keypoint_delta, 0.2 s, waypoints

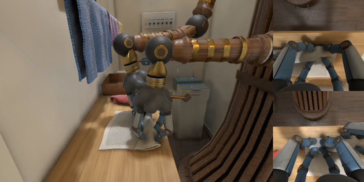R 36 293 536, 29 96 0, -69 21 -69, 19, tips 0 -20 177, 18 0 176, 0 18 176, -17 1 176. L 36 319 405, -10 100 0, 70 7 -71, 52, tips 0 34 177, 34 1 177, -4 -38 178, -30 0 175. Base. Camera 1202, -1 36 93, 100 3 0

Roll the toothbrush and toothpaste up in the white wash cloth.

R500500500497501497503499503t500501499i498500499m500498499r501499499 L492495500499498514526504486t500498499i496499498m503508497r500500500 B500500500
